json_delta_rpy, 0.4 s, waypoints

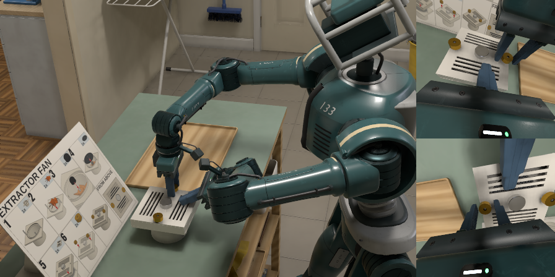R 500 -104 107, -1 -1 -100, 22 97 -1, 36. L 467 -45 106, 81 -22 -54, -25 -97 2, 0. Base. Camera 388 1225 1091, 0 -85 -53, -100 3 -5

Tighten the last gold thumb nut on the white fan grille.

{"right": {"position": {"x": 1.1, "y": -0.7, "z": -0.2}, "rotation": {"roll": 0.4, "pitch": 0.8, "yaw": 53.4}, "grip": 0.00}, "left": {"position": {"x": -1.5, "y": 1.5, "z": -11.7}, "rotation": {"roll": 0.7, "pitch": 1.8, "yaw": 0.0}}, "base": {"forward": -0.1, "left": 0.2, "turn_left": 0.0}}
